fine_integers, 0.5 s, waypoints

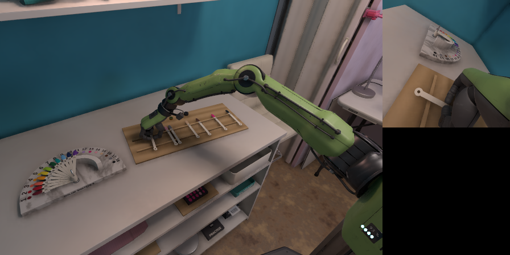R 524 -622 19, 3 1 -100, 100 -6 3, 0, tips 18 35 107, 19 55 108, 7 43 71, -10 40 63. Base. Camera 599 71 659, -26 -73 -64, -95 30 4
52398,-62246,1932,22776,21411,410,0,1752,3450,10658,1873,5473,10787,652,4319,7055,-982,4022,6299,0,0,0

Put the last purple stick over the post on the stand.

52419,-62249,3745,22463,21943,584,0,1763,3588,10603,1895,5373,10775,643,4320,7046,-985,4023,6289,19,0,1
